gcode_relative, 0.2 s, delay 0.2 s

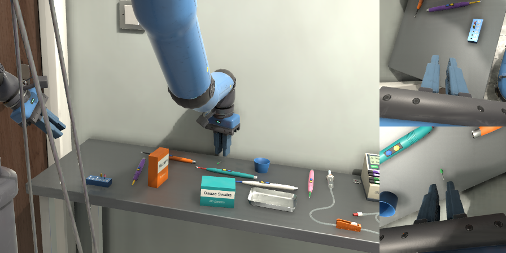R 679 -243 41, 15 -5 -99, 32 95 0, 16. L 424 166 133, 47 -51 -72, -87 -14 -47, 16. Camera -554 -448 533, 92 23 -32, 26 -96 5

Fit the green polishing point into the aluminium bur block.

T1 G91 G1 X0.1 Y0.2 Z-6.5
